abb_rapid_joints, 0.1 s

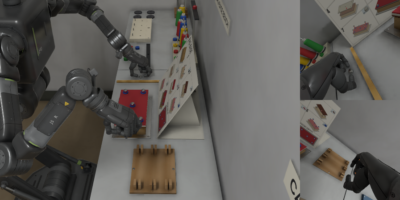R joints 16 47 11 125 48 -99 18, 406 -371 193, 0 0 -100, 100 0 0, 15, tips 18 26 107, 17 68 108, 6 43 74, -10 40 66, -21 39 60. L joints 47 65 -77 118 24 -57 70, 418 271 1, 0 0 -100, -100 0 0, 15, tips 17 -26 106, 17 -68 108, 6 -44 74, -10 -40 66, -21 -39 59. Torso joints 314. Base. Camera 525 -1117 862, -4 81 -58, 100 3 -2
T_ROB_R: MoveAbsJ [15.9,47.1,11.3,124.9,48.4,-99.2,18.1], vmax, fine, tool0;
T_ROB_R: g_MoveTo 14.7;
T_ROB_R: Set_thumb [17.5,25.9,106.8];
T_ROB_R: Set_index [17.2,67.7,107.8];
T_ROB_R: Set_middle [6.0,43.3,74.1];
T_ROB_R: Set_ring [-9.7,40.0,66.0];
T_ROB_R: Set_little [-21.0,39.5,59.6];
T_ROB_L: MoveAbsJ [46.6,64.9,-76.7,117.6,24.3,-56.7,69.8], vmax, fine, tool0;
T_ROB_L: g_MoveTo 14.8;
T_ROB_L: Set_thumb [17.4,-26.0,106.5];
T_ROB_L: Set_index [17.3,-67.9,107.9];
T_ROB_L: Set_middle [6.0,-43.7,73.8];
T_ROB_L: Set_ring [-10.0,-40.1,66.1];
T_ROB_L: Set_little [-21.1,-39.2,59.4];
Set_torso [314.1];
Set_base [0.0,0.0,0.0];

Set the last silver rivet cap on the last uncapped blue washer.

T_ROB_R: g_MoveTo 14.8;
T_ROB_R: Set_thumb [17.5,25.6,107.2];
T_ROB_R: Set_index [17.2,67.6,107.8];
T_ROB_R: Set_middle [6.1,43.5,73.7];
T_ROB_R: Set_ring [-9.8,39.9,66.0];
T_ROB_R: Set_little [-21.2,39.5,59.3];
T_ROB_L: MoveAbsJ [46.6,64.9,-76.6,117.7,24.2,-56.7,69.9], vmax, fine, tool0;
T_ROB_L: g_MoveTo 13.0;
T_ROB_L: Set_thumb [17.3,-28.5,106.5];
T_ROB_L: Set_index [17.3,-65.2,107.9];
T_ROB_L: Set_middle [6.0,-43.8,73.4];
T_ROB_L: Set_little [-21.7,-39.3,58.8];
Set_base [0.0,-0.2,0.0];
